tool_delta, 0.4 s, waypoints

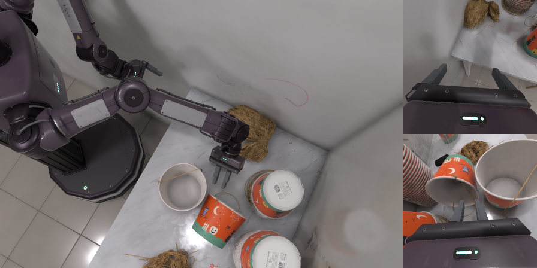R 64 1140 183, -24 65 -72, -85 21 48, 25. L -174 1106 531, 67 73 -11, -22 6 -97, 110. Camera 1262, 0 95 30, 100 0 0

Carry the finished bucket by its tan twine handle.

R467510532500500500500 L500500500
